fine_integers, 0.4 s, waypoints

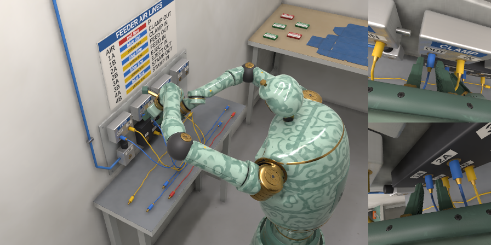R 671 31 157, 65 48 -59, -1 -77 -64, 24. L 674 112 258, 63 -1 -77, 0 -100 1, 24. Base. Camera -121 1106 1311, 40 -64 -66, -86 -51 -3
67134,3082,15710,-23278,3199,-8515,2372,67413,11155,25787,29449,20,10529,2371,0,0,0

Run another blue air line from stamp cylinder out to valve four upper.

56095,761,24422,-25943,5433,-8944,2372,58920,18354,27072,30351,4716,9741,2371,0,0,0
